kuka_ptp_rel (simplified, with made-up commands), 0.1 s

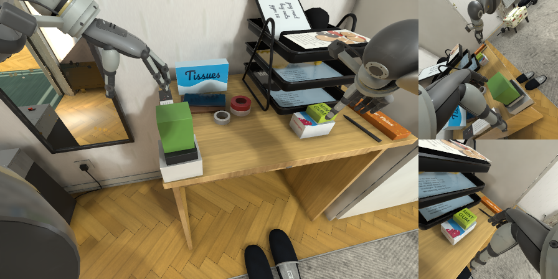R joints 128 22 -82 90 -132 87 -81, 824 -23 892, 12 22 -97, 88 -48 0, 81, tips 13 -8 104, 18 86 105, 3 86 105, -10 87 102, -24 86 87. L joints 25 78 47 130 104 -85 -5, 540 322 973, -1 2 -100, -75 67 2, 81, tips 13 11 103, 18 -89 104, 3 -90 105, -10 -90 102, -24 -88 86. Torso joints 77. Camera 353 44 1156, 59 38 -71, 55 -84 0

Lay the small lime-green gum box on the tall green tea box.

R: PTP_REL {A1 -0.27, A2 -3.37, A3 0.14, A4 -7.65, A5 -0.32, A6 -2.49, A7 -0.62}
L: PTP_REL {A1 0.41, A2 -3.52, A3 3.37, A4 -1.11, A5 0.43, A6 -5.16, A7 -2.62}
L: GRIP(80.5)
